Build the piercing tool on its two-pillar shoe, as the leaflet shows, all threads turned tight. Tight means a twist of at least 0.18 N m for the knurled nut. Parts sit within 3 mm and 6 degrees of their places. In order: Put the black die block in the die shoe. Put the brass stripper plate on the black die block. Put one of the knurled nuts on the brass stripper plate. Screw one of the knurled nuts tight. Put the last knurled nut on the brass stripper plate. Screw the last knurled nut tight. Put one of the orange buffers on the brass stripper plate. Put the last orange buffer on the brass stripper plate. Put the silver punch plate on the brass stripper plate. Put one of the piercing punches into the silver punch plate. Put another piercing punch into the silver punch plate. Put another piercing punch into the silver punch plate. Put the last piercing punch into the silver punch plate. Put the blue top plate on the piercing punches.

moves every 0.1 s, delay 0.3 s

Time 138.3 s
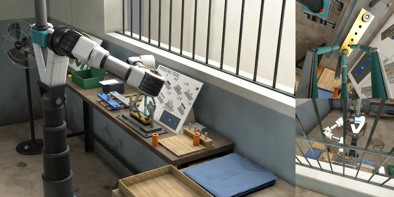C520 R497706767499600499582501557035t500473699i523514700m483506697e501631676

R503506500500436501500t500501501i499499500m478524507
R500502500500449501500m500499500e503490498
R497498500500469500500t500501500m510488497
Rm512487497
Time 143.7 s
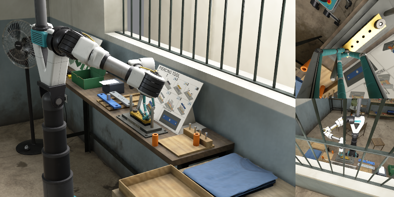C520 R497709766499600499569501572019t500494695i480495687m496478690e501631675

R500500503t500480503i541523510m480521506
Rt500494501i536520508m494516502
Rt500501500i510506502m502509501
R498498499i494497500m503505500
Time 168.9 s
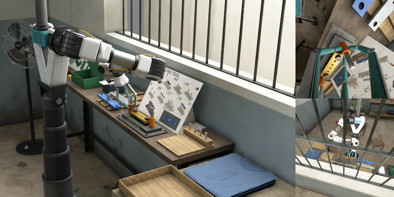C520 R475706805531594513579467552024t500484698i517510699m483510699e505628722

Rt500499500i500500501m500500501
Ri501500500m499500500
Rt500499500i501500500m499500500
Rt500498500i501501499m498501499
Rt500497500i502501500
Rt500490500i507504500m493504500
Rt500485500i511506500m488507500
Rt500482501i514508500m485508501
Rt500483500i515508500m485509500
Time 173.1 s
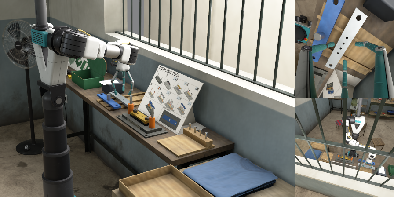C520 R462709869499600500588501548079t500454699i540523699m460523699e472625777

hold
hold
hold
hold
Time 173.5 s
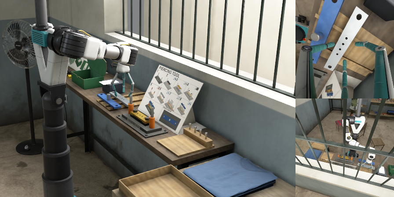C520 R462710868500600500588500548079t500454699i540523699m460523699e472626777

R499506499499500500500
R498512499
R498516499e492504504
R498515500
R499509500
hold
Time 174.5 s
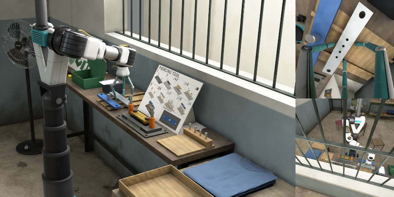C520 R462716868500600499588501548079t500454699i540523699m460523699e469627778

R499502500t500512500i490494500m510494500
R499502500t500512500i490494500m510494500
R499502500t500498500i490495500m509495500
Rt500509498i490494497m510494497
Rt500527493i474484491m526484491
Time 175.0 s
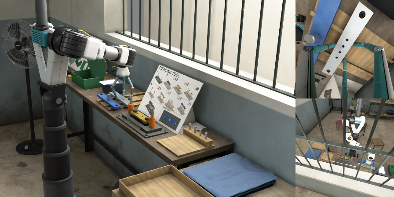C520 R461717868499600499588501548063t500461699i532518699m468518699e469628778

R499500500t500544486i461476482m539475482
Rt500547484i465473482m535473482
Rt500553481i476469485m524469485
Rt500548485i487468489m516468488
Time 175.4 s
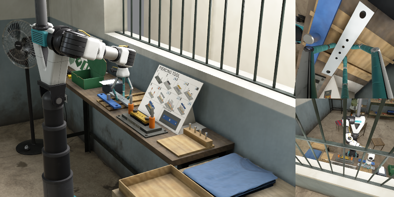C520 R461718868499600499588501548041t500462698i515515696m485515696e469628778

Rt500547485i489468490m513468489
Rt500547486i492468491m510468490
R499498500t500546486i494468492m508468491
R499493500t500545486i497468492m506468491
R499485499t500545486i500468493m503468492
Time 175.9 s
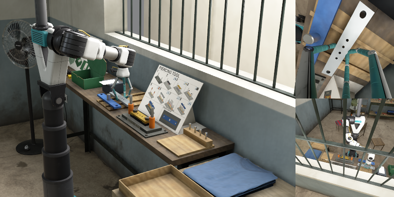C520 R462718868499600499588501548032t500461698i505513694m494513695e469628778

R500474496t500543487i503468494m500469493
R502462491t500542489i481479488m520479487
R506450480t500541489i481479488m520479488
R510445469500499500500t500540489i482480489m518480489e539478474
R514444459t500535491i486479491m513478491e544478466
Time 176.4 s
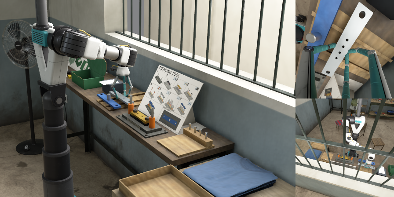C520 R462712867500600499588500548033t500461699i506513695m494513695e472626776

R517447452t500532492i490480493m509480493e544479461
R518451448t500530493i493482494m507481494e541481458
R519455446499499501500t500528494i494482495m505482495e538482455
R520458444i495483496e535483452
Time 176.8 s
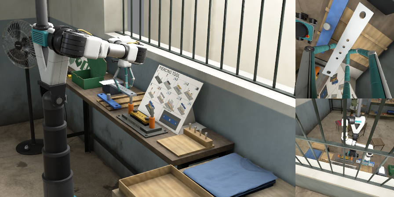C520 R466695856501600500587499549033t500463699i505515695m495515695e487620765

R520462442t500528494i496484496m504483496e532485450
R521466440t500528494m504484496e529486448
R521469439t500527494i496485496m503484496e526487445
R522473438499499500500i497485496m502484496e523488442
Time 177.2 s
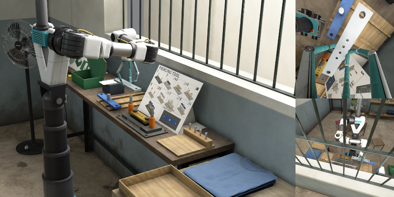C520 R474682837500600501587499550034t500462699i506515695m495515695e499614748

R522477437t500526494e520490438
R522483436i497487497m503487497e516492437
R523489436498499501500t500527494i496486496m505486496e512495435
R522497436e508497432
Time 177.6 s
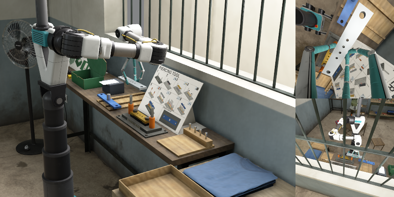C520 R482674816501600501586499550034t500462699i505515695m494515695e508611728

R522505438e503501434
R518517446e499506441
R514525457e496509453
R507527474e496510470
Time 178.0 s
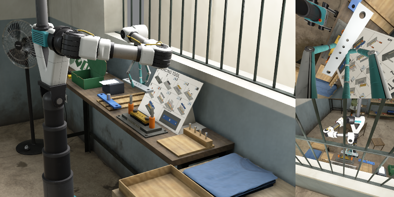C520 R490673794500600500586500551034t500462699i505515695m494515695e511610705

R502523488e497508484
R499514497e499504493
hold
Ri497486496m504486496
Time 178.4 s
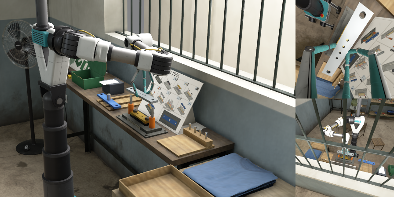C520 R494683782500600500586500551034t500462699i505515695m494515695e510613693

hold
hold
hold
Rt500528494i495485496m505485496
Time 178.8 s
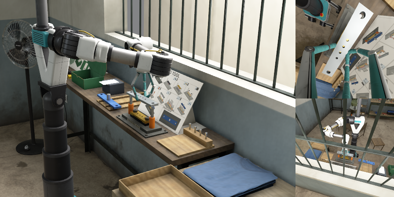C520 R494685782500600499586500551034t500462699i506515695m494515695e510614693

hold
hold
R498496500500500501500
R498497500500500502500t500526494i496486497m504486497
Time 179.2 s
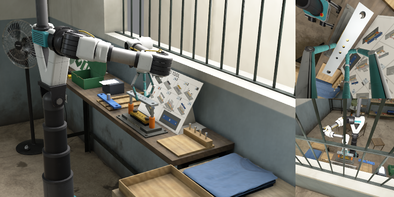C520 R494685782500600499586500551034t500462700i506515695m494515695e510614693

R498498500500500503500
R498499500500500503500t500525494i497487497m503486497
R498500500500500503500t500524495i498487497m502487497
R498501500i499488498m501487498
R498502500500501502500t500523495i500488498m501488498
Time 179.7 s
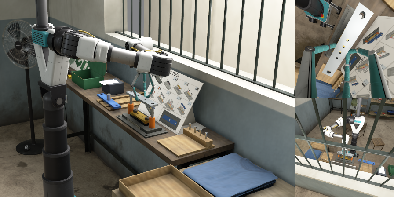C520 R494686782497600500586502551034t500462699i506515695m494515695e509614692

R498504500
R498506500t500522496m500488498
R498508500i501489498
R498511500
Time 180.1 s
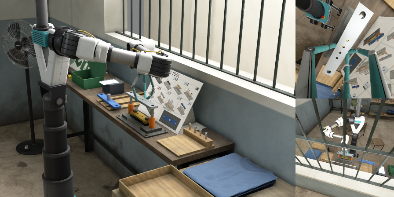C520 R494688782495600500586504551034t500462700i506515695m494516696e509615692

R498515500
R498518500t500521496i501490499m499489499
R499518500t500520496
R498515500i501490499
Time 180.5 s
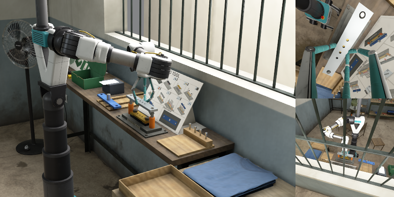C520 R493693782495600500586505551035t500462700i507516695m494516696e509617692

R499512500t500519496m500489498
R497509499t500510498i500496500m500492499
Rt500501501i505501502m496495501
Rt500498502i508503503m493497502
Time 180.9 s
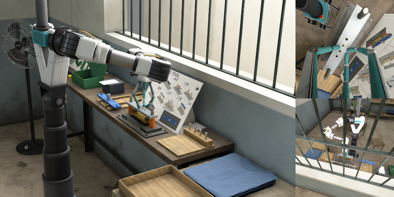C520 R494699783495600500586504551017t500481696i508506694m492512696e508620692

Rt500496503i510505504m491498502
Rt500495503i510505504m491499502
Rt500494502i510506503m493500501
R497512498t500494502i509505503
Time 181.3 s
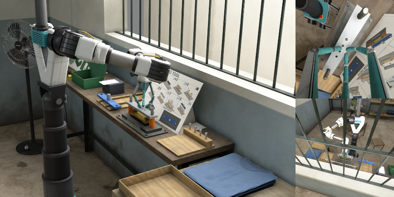C520 R494698783495600500586504551020t500481696i511506695m487512697e508620692

Rt500493503i509505504m496500501
R496505498t500493503i509506504m496500501
R496494498499500500500i510506504m497501501
R499481495500500499500t500491503i511507504m497500501
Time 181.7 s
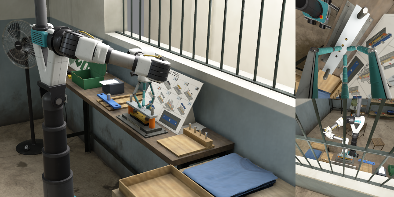C520 R494698783495600501586504551025t500481696i513507695m481513698e508620692

R505467490501500498500t500493502i510506503
R515458481503502495500t500499500i503502501m499500500e500476472
R527460471504504492500t500501500i499500500e496475457
R537467462506506488500i498499500e490478442
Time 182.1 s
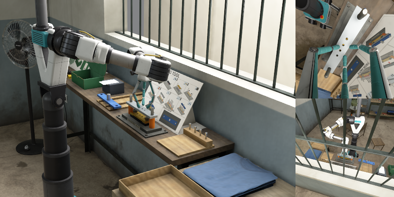C520 R495694782496600501586503551042t500472700i524514700m477513700e508618690

R542476456508509484500t500501500e484482437
R544484454509511482500
R544490454509513482500
R545495455508514483500
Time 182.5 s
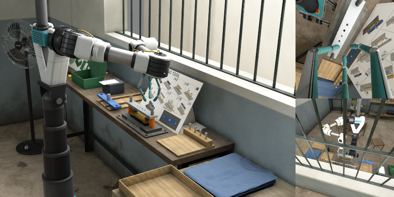C520 R507682771508599507589489545041t500473700i523514700m477513699e506610674

R547500454507515485500
R548504454505515487500
R550507454503515491500
R551508455501514497500
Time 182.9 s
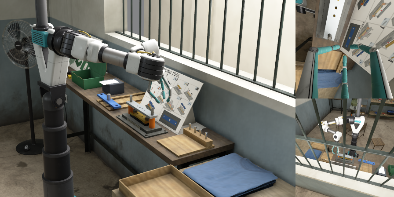C520 R524680756529595514590468528041t500473700i523514700m477513699e497607655

R554509456498513505500
R555511456496511513500
R556513457495509518500
R555517457495508521500e513500518
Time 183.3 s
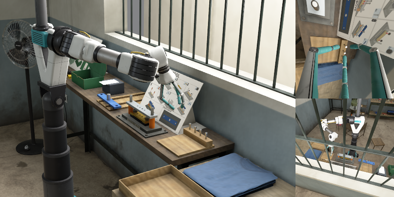C520 R543683739536593510592463512041t500473700i523514700m477513699e491605645

R554521458495507521500
R548526462496505519500
R540532468498503515500
R527534477499502509500
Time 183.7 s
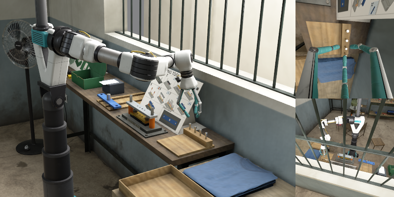C520 R561689724514599502599486504041t500473700i523514700m477513699e495605650

R514532486499501504500
R505523494
R500512498
hold
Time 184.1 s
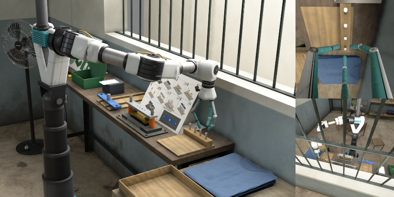C520 R571701715499600500600501501041t500473700i523514700m477513699e499609659

hold
hold
hold
hold
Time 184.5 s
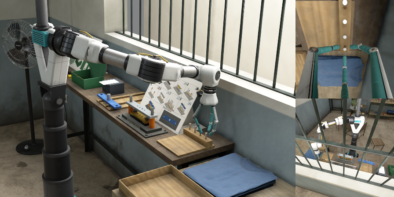C520 R571704714500600499600500501041t500473700i523514700m477513699e500610659

hold
R499503501t500505500i495497500m504498500
R499507502501500500500
R499507502t500505500i495497500m504498500
Rt500501500i498499499m501500500
Rt500509497i489493496m511494497
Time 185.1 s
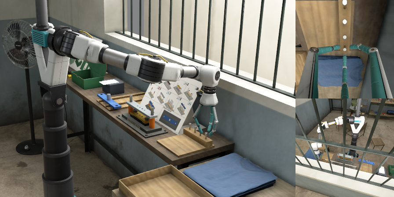C520 R572705714500600500600500501033t500478700i519511700m480512699e500610660

Rt500502500i499499500m502499500
Rt500505499i495497499m505497499
Rt500496502i505503502m496502502
Rt500503501i498499501m502499501
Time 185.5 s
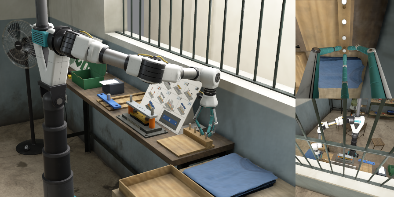C520 R572707715500600500600500501017t500484698i512507698m487508698e500611660

Rt500503501i498499501m502499501
Rt500505500m504498500
Rt500505500i496498500m504497500
Rt500505500i496498500m504497500
Rt500501500i499499500m501499500
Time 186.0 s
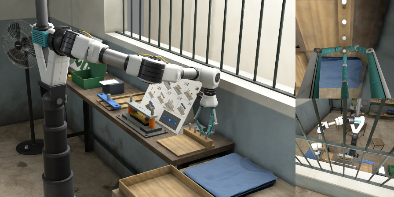C520 R572707715500600500600500501015t500486700i512507699m487508700e500611660

Rt500505498i494496497m506496497
Rt500510495i488493494m512493494
Rt500512495i485491493m515491493
Rm515492494
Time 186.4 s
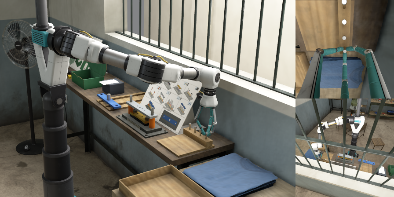C520 R572707715500600500600500501010t500489700i510506700m490506700e500611660

Ri486492494
hold
Ri486493494
hold
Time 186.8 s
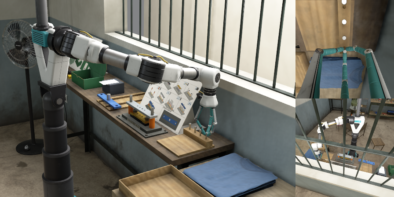C520 R572707715500600500600500501008t500490699i509505699m490506699e500611660

R498494500
R498486500
R498476500
R498470500
R495464503
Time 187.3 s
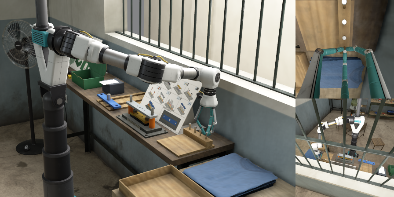C520 R572705715500600500600500501008t500490699i509505699m490506699e500611660

R489459508
R478456518
R467456528e498487494
R458461535e499488496
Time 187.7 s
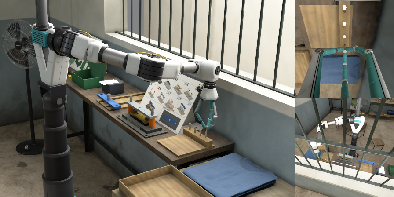C520 R571695715500600500600500501008t500490699i509505699m490506699e499607657

R454465539
R451469541
R450472542
R449475543i485494494m515491493
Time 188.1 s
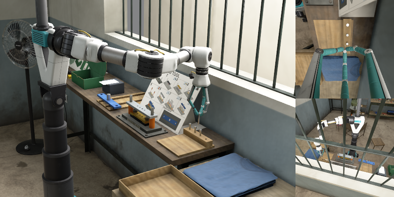C520 R559681726500600500600500501008t500490699i509505699m490506699e498603656

R448477544
R447479544
R447481544e510498520
R447485544e511498523
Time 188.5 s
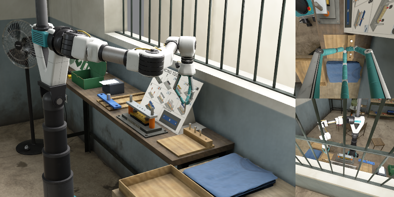C520 R542673741500600500600500501008t500490699i508506699m490506699e500603658

R446488545
R446491545
R446494546
R446498545
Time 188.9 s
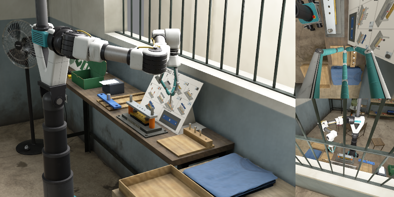C520 R525668756500600500600500501008t500490699i508506699m490506699e504602667

R446502545
R446508545e509508545
R447513544e507510547
R451521540e504513544
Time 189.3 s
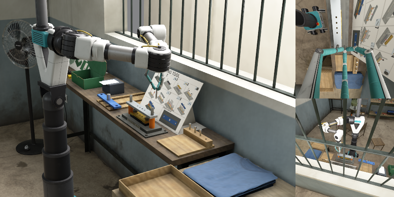C520 R507667771500600500600500501008t500490699i508506699m490506699e509604681

R459528534e502516535
R470530524e499519525
R483529513t500510497i486492494e498517511
R492521505
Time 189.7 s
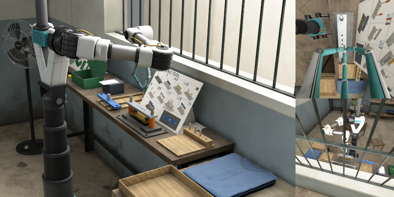C520 R491673786500600500600500501008t500490699i508506699m490506699e511608697

hold
hold
hold
hold
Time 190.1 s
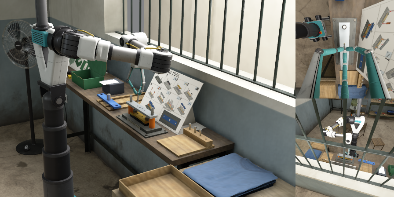C520 R487682789500600500600500501008t500490699i509505699m490506699e510613701

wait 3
R498501500
R498503501
R498505501
R498506501
R498506500
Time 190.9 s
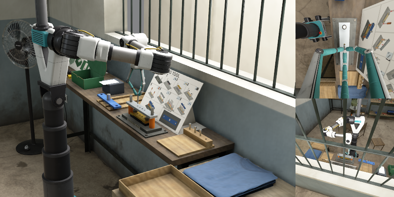C520 R487682789499600500600501501008t500490699i509505699m490506699e510613700

R498506500500500499500
R498505500
R497505501499500498500
R497505501499500498500
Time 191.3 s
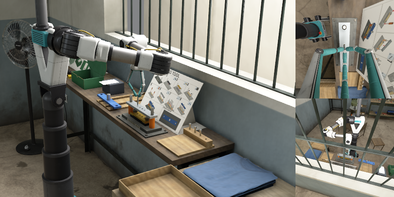C520 R486685789499600500600501501008t500490699i509505699m490506699e510615701

R497505501499500498500
R497505501499500498500
R497505501499500497500
R497505501
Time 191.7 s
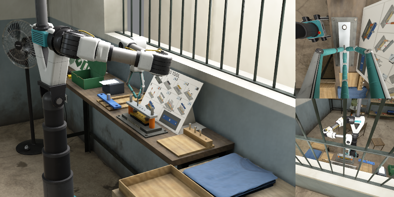C520 R486687789501600499600499501008t500490699i509505699m490506699e510616702

R497505501499500498500
R497505501
R498506500
R498506500
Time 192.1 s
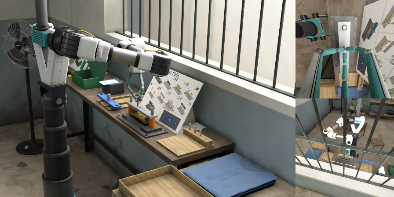C520 R486689789504600498600496501008t500490699i509505699m490506699e510617703

R498506500
R498506500
R498506501i485494494
R499506501
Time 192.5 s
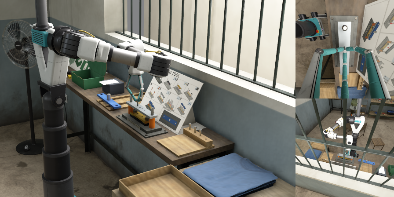C520 R486691789504600498600496501008t500490699i509505699m490506699e509618704

R499506500
R499506500
R498506500
R498506500
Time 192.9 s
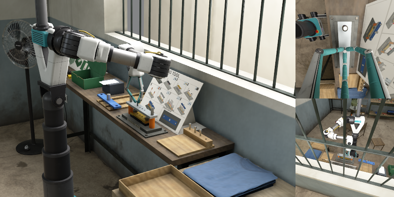C520 R486694790505600498600496501008t500490699i508506699m490506699e509619704

R498506500
R499506500
R499506501
R498505501
